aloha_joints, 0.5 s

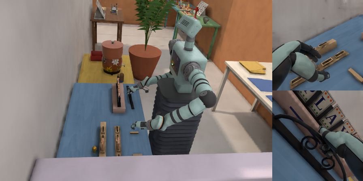R joints -15 13 -25 111 -10 -46 42, 367 -162 17, 34 -1 -94, 94 9 33, 0, tips 46 84 66, 19 42 58, 4 42 54. L joints 20 98 -60 107 6 15 99, 377 398 163, 7 -48 -87, -99 10 -13, 38, tips 13 -14 105, 18 -65 106, 3 -64 106. Torso joints 366. Base. Camera 595 1384 1113, -15 -82 -55, -99 12 9
[0.349, 1.717, -1.044, 1.864, 0.108, 0.268, 1.720, 0.47, 0.013, -0.014, 0.105, 0.018, -0.065, 0.106, 0.003, -0.064, 0.106, -0.261, 0.221, -0.436, 1.937, -0.174, -0.796, 0.728, 0.00, 0.046, 0.084, 0.066, 0.019, 0.042, 0.058, 0.004, 0.042, 0.054, 0.366, 0.000, 0.000, 0.000]

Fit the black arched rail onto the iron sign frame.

[0.347, 1.717, -1.043, 1.863, 0.110, 0.268, 1.718, 0.48, 0.013, -0.013, 0.105, 0.018, -0.065, 0.106, 0.003, -0.064, 0.106, -0.266, 0.221, -0.437, 1.950, -0.170, -0.805, 0.726, 0.00, 0.046, 0.083, 0.065, 0.019, 0.041, 0.052, 0.004, 0.043, 0.050, 0.366, 0.000, 0.000, 0.000]
